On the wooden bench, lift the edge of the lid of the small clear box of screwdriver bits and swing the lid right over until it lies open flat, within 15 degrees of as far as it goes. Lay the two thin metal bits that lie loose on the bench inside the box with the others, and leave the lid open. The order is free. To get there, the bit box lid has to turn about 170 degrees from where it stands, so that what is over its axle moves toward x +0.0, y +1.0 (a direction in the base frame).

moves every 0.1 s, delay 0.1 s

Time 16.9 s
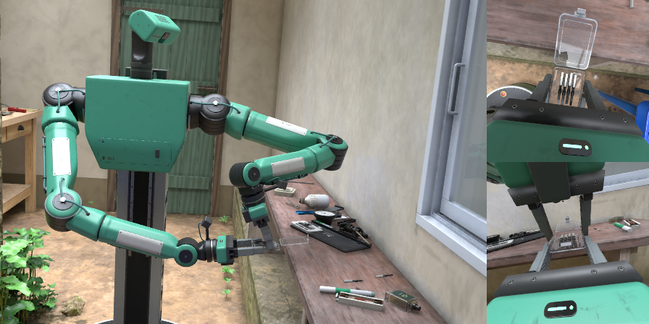C510 R524624605599484502502501400071e380609606 L530624604541591501502501400060e576562665

hold
hold
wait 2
R494498501 L504499501
R487498501499500500505 L511498501
R477499500 L522497502
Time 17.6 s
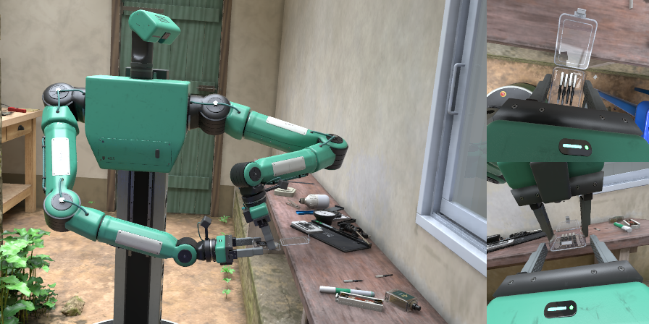C510 R522624605599485502502500400086e377609606 L532624604540591501502501400060e577560666

R469499500500500499504 L531497501500499499500
R465499500 L539498499500496499500
R464499500500499500503 L544500497499494500500
R465499500 L547501495499493500500
R467499500e469502499 L547501495500493500500
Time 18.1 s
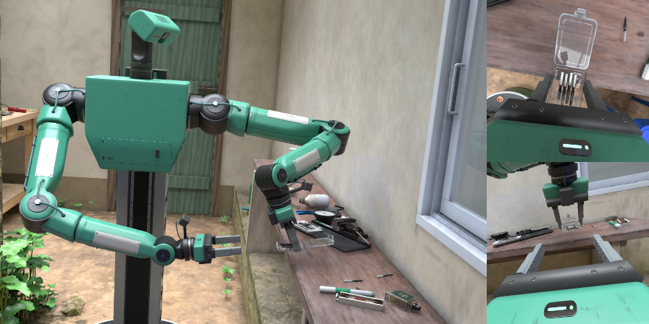C510 R505624605599485503503500400093e360610604 L553624602540591504509500400060e579549676

R474500500e476502501 L547501495500492499500
R482499500e485500499 L546501495500492499500
R491498501e494498498 L546501494499492500500
R497499501500500499503e499499499 L544503495499493500500
Re502499499 L536507496500495499500
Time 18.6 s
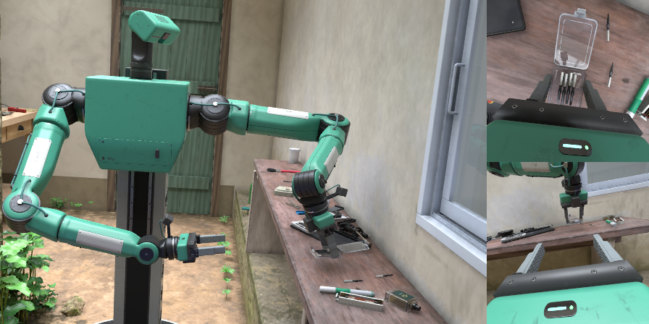C510 R497624604599484503503500400093e352611604 L576626599539592509522500402060e580546679

R499499501500500500500 L525513498500497499500
L516515499
L510515499
L505512500
L502508500500500500516
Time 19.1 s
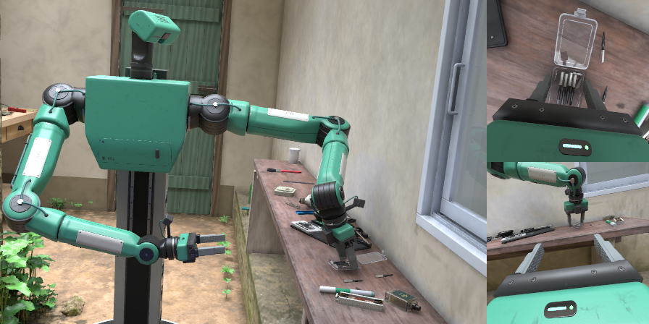C510 R497624604599484503503500400096e352611604 L587634598539591511526500403060e580548677

hold
hold
hold
L499499501
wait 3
L499494501
L498488499500500500492
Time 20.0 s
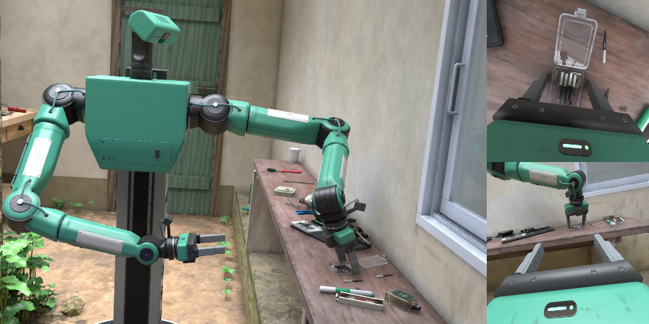C510 R497624604599484503503500400096e352611604 L587635598539591511526500403076e579549677

L497478495500501499500
L496473488500502498461
L493480474500504496500
L490491461501506495476
L489499459501507495500
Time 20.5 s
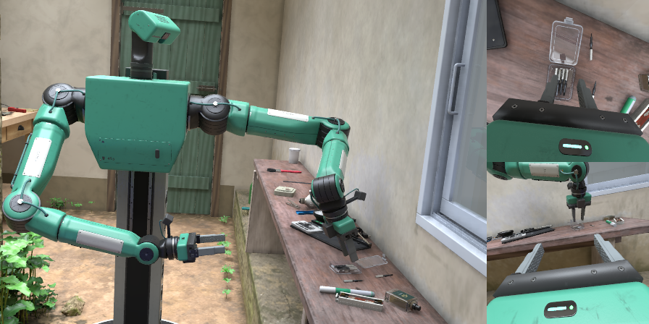C510 R497624605599484503503500400096e352611604 L585626590543590509522500402024e578554671

L491503465501506495500e491525467
L494503477501504496500
L495501486500503497500
L497500495
L499499499
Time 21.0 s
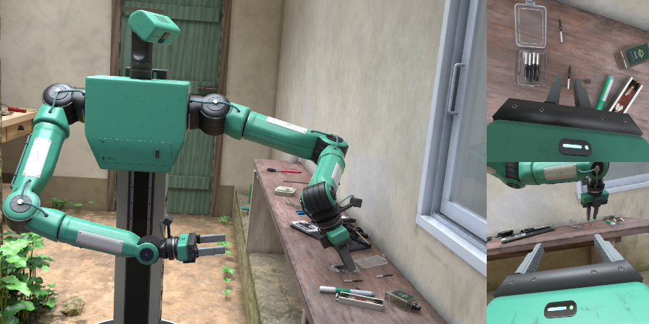C510 R497624604599484503503500400096e352611604 L582627576549587507514501401024e575562661

hold
hold
L499503500500497500500
L499508500500495500500
L499514500500494500500
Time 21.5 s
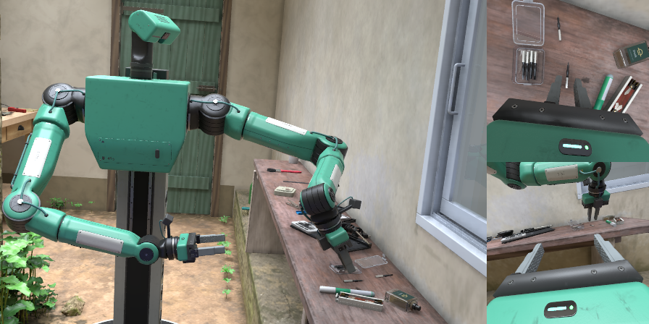C510 R497624604599484503503500400096e352611604 L582628575549587508516500401024e575563660

L498517500500494500497
L499514501500496500500
L499509501
R499499501 L499503501
hold
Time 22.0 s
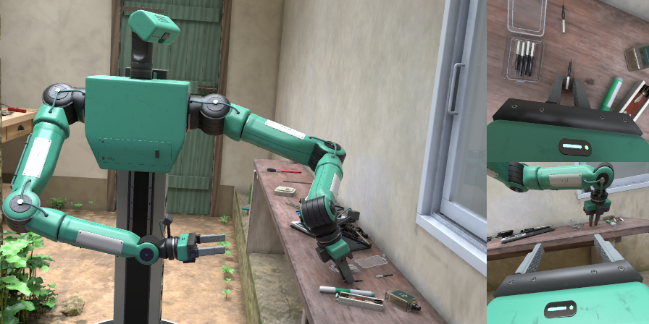C510 R497624604599484503503500400096e352611604 L582635575549587512523501403021e573567658

L499499500500500500494
hold
L499499501499500500495
L499499501
L499499501500500500497
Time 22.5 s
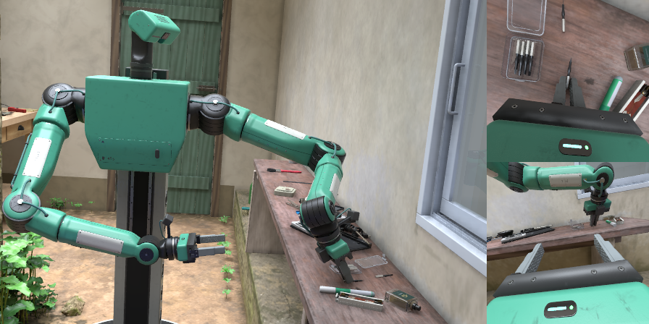C510 R497624604599484503503500400096e352611604 L582635575549587511523500403009e573567658

hold
hold
hold
L499495501
L499489501
L500478502
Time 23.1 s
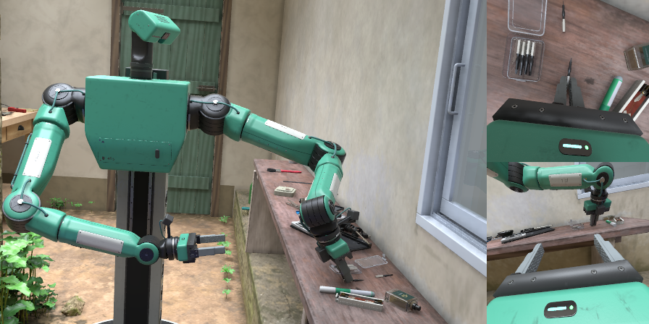C510 R497624604599484503503500400096e352611604 L581635575548587512523500403006e573567658

L500471505499500501500
L499475519498499506500
L500484533498498510500
L500496536497498513500
L499505529496499513500
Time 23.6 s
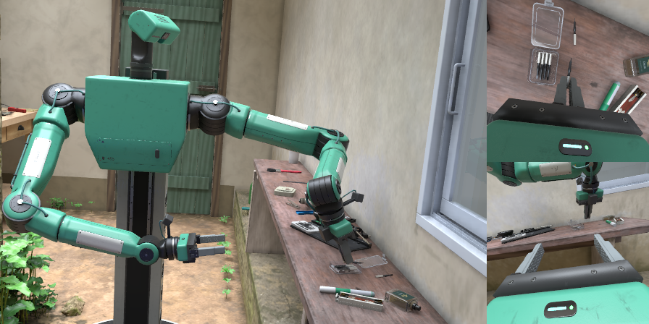C510 R497624604599484503503500400096e352611604 L582624584540591510524500403006e577558666

L498507518497499511500
L498505510499499507500
L498502505
L499500503500500501500
hold
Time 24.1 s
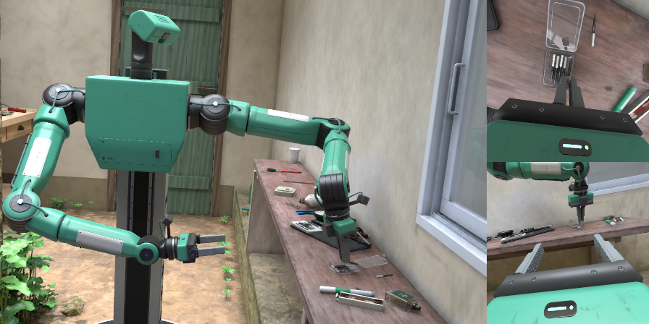C510 R497624604599484503503500400096e352611604 L582628590527596507526500403006e579549675

hold
L499501500
L499504500
L499506501500499500500
L500506501
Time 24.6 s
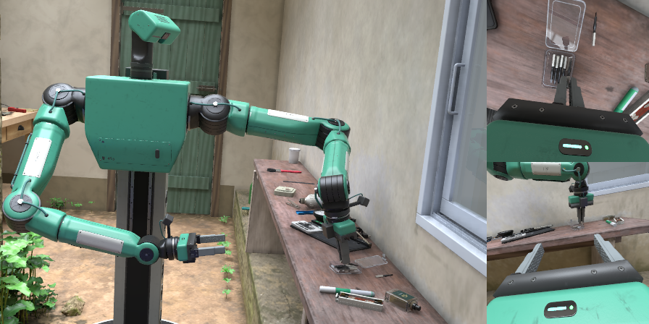C510 R497624604599484503503500400096e352611604 L582629590526596508526501403006e579550675

L500505501
L499504501500500500508
hold
hold
hold
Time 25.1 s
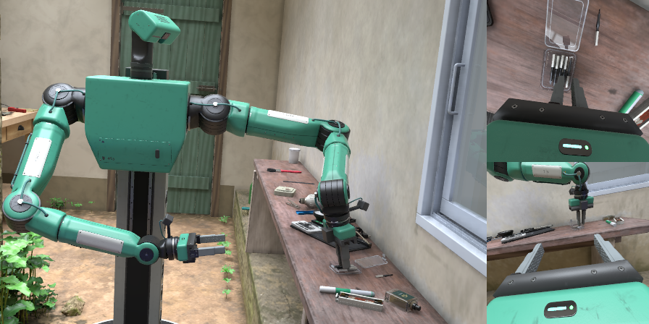C510 R497624604599484503503500400096e352611604 L582632591526596508526501404014e579551675

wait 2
L500494500
L502490500500500499506
L510485500500499497500
L519484499501497495504
L531488497503495491500
L539496495505493488500
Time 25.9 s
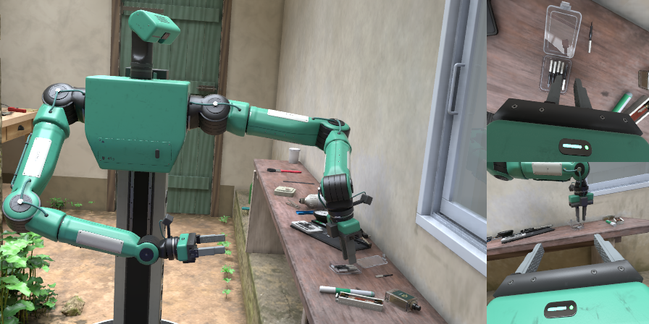C510 R497624604599484503503500400096e352611604 L586626590530595509528500404023e579550675

L539501495504493488500
L533503497503494489500
L523502499502496492500
L513501499502498495500
L506499500
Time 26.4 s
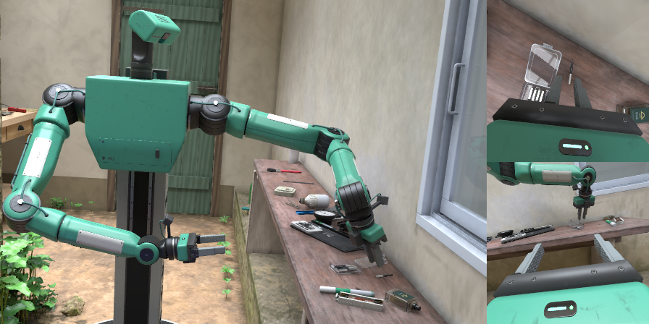C510 R497624604599484503503500400096e352611604 L604627587545588519538500408023e578557668

hold
hold
hold
L499504500
L499509500
L499514500
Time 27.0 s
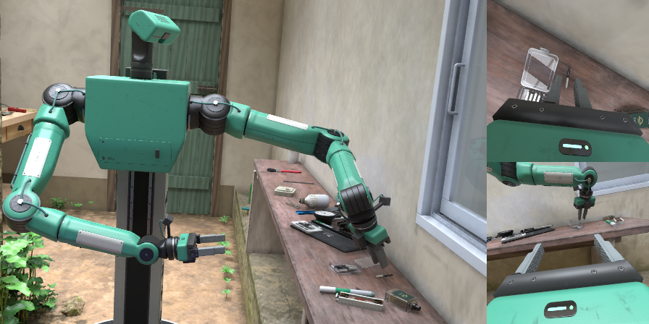C510 R497624604599484503503500400096e352611604 L606628587546586520539500408023e577558667

L499515500500499499497
L499513500
L499508500
L499503501
hold
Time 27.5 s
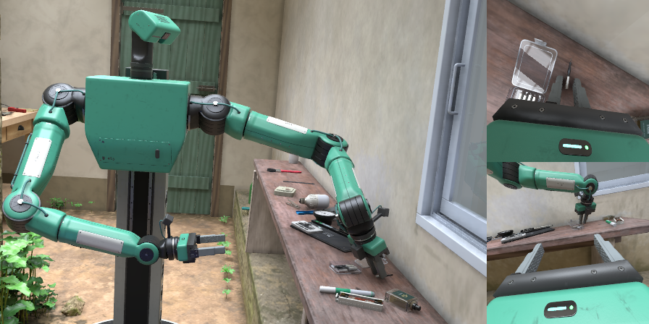C510 R497624604599484503503500400096e352611604 L606635587547586521540500408020e576561665

hold
L499499501500500500494
hold
hold
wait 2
L499499500499500500495
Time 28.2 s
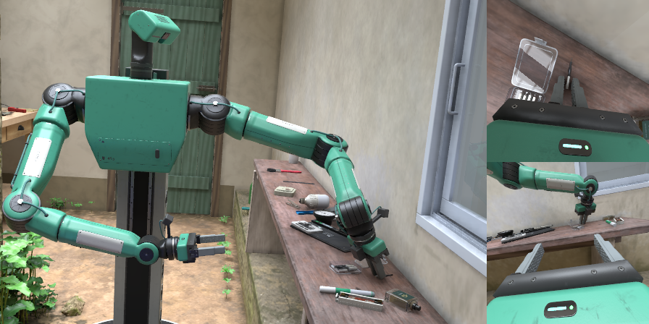C510 R497624604599484503503500400096e352611604 L606635587547586521540501408014e576562665

hold
L499499501500500500497
hold
hold
hold
L499499501500500500497
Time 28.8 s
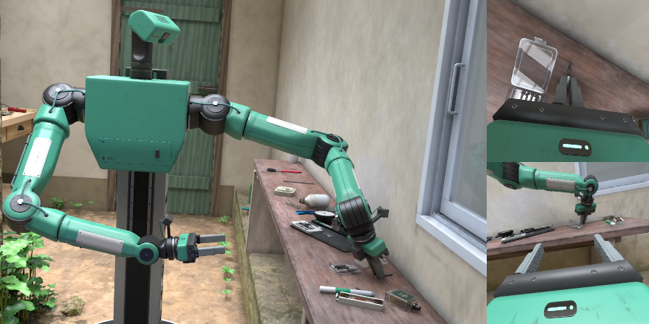C510 R497624604599484503503500400096e352611604 L606635587547586520540500408006e576562665

hold
hold
L499494501500500500504
L499488501
L499477501
L495471503499501501500
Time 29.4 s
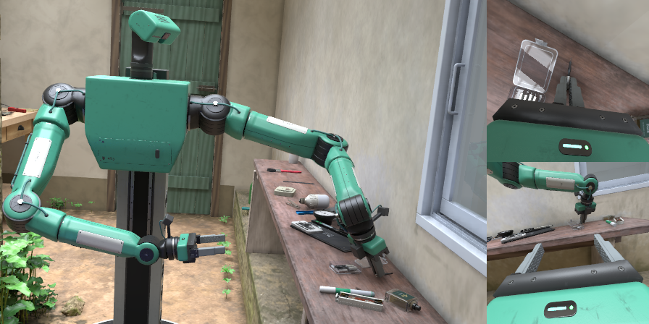C510 R497624604599484503503500400096e352611604 L606634587546586521540501408006e577561666

L481474511498502503500
L466484519498504506500
L457493523497505508500
L456499524497505509500
L460505521497505510500
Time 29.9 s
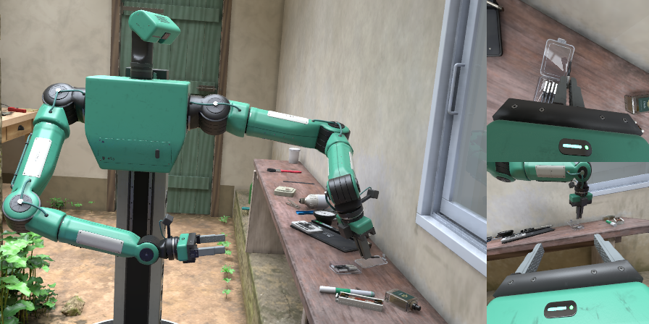C510 R497624604599484503503500400096e352611604 L594624593541590515535500406006e579550675

L467508517497506511500
L476508512497505509500
L485505507498503506500
L493502504
L497500501
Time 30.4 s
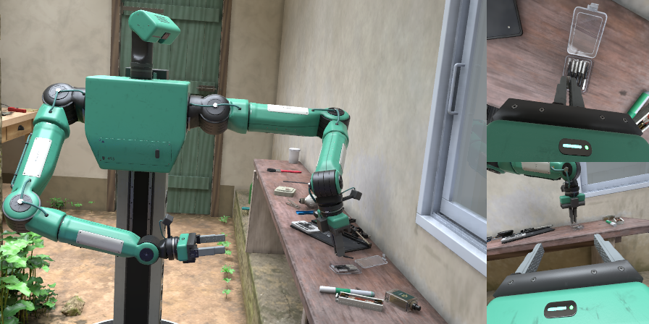C510 R497624604599484503503500400096e352611604 L579627601528596508526500404006e580541682

hold
hold
L499501501
L499504501
L499506501500501500500
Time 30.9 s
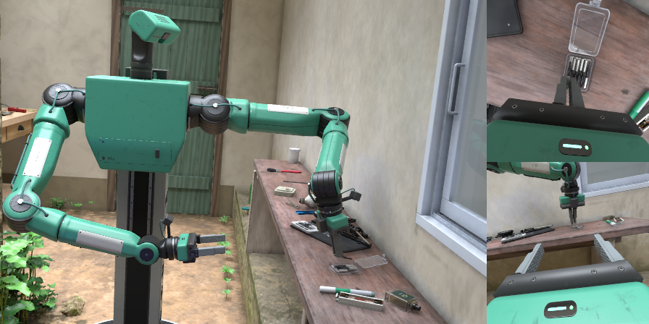C510 R497624604599484503503500400096e352611604 L579628601527596508526500404006e580541682

L500506500
L499505501
L499504501500500500510
L499502501500500500508
hold
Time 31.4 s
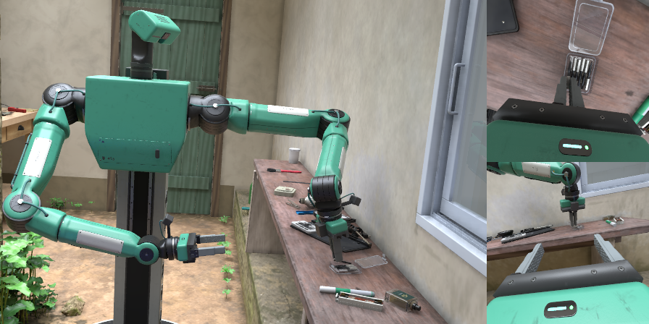C510 R497624604599484503503500400096e352611604 L579631601527596508525501403016e580543681

hold
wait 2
L499493501500500500503
L499487501500500500518
L497477500500500499500
L494468500500500498532
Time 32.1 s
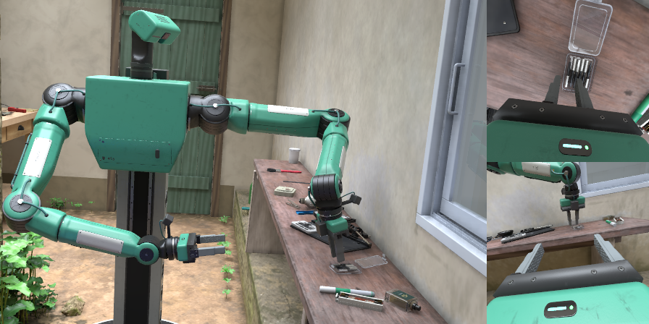C510 R497624604599484503503500400096e352611604 L579628601527596508525501403032e580541682

L488459498500500496500
L484455497501500494534
L483458496502500494500
L485465496502500495510
L490475498501500496500
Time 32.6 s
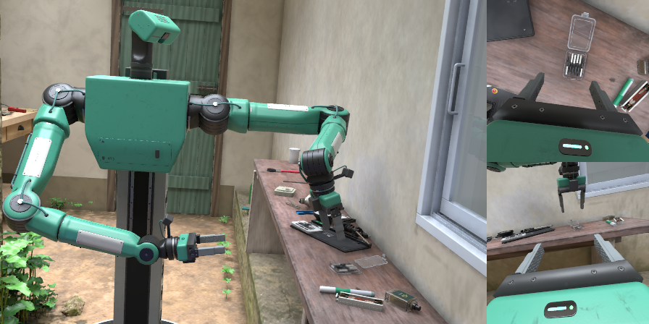C510 R497624604599484503503500400096e352611604 L573610599534594509525500403087e580540682

L493485500501500497500
L496492500
hold
hold
hold
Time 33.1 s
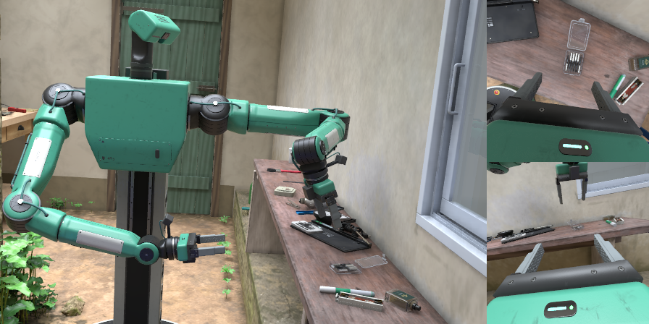C510 R497624604599484503503500400096e352611604 L570602598538592510525500403095e580542680

hold
hold
hold
hold
hold
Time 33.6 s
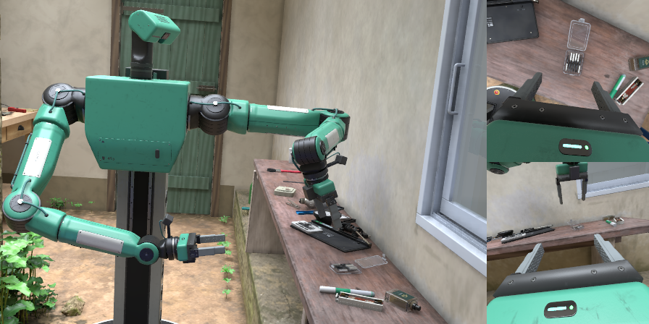C510 R497624604599484503503500400096e352611604 L570603598538592510525500403095e580542680

hold
hold
hold
hold
hold
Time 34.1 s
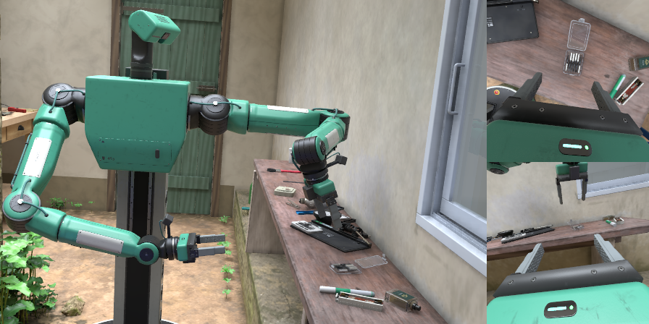C510 R497624604599484503503500400096e352611604 L570603598538592510525500403095e580542680

done
